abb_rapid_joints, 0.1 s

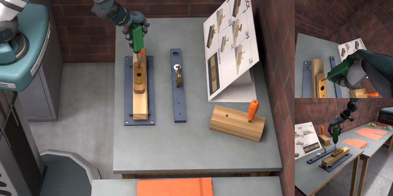R joints -40 40 131 -29 -13, 401 295 268, 10 -9 -99, 64 77 -1, 36, tips 10 20 124, 22 71 125, 7 70 125. Torso joints 965. Camera 625 -888 1603, -9 56 -82, 99 15 0
MoveAbsJ [-40.0,40.4,131.1,-28.8,-12.7], vmax, fine, tool0;
g_MoveTo 35.6;
Set_thumb [10.1,19.9,123.7];
Set_index [22.2,70.7,125.2];
Set_middle [7.1,70.3,125.2];
Set_torso [965.3];

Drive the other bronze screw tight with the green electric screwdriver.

MoveAbsJ [-40.8,38.3,133.2,-30.2,-19.2], vmax, fine, tool0;
g_MoveTo 20.6;
Set_thumb [30.8,61.1,107.0];
Set_index [20.4,54.3,120.4];
Set_middle [5.6,47.8,115.3];
